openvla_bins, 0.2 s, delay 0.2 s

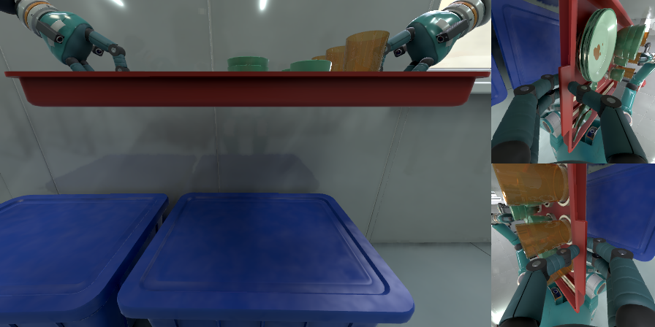R 244 -161 362, -80 57 21, 61 75 27, 0, tips 0 1 142, 12 18 147, -12 18 147. L -238 -163 371, 77 59 22, 63 -72 -27, 1, tips 0 1 142, 12 -18 147, -12 -17 146. Base. Head 0 21. Camera 601, 0 -94 -35

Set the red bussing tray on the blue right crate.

128 132 129 128 128 128 0 128 128 128 128 128 128 128 128 128 128 132 129 128 128 128 0 128 128 128 128 128 128 128 128 128 128 128 128 128 128
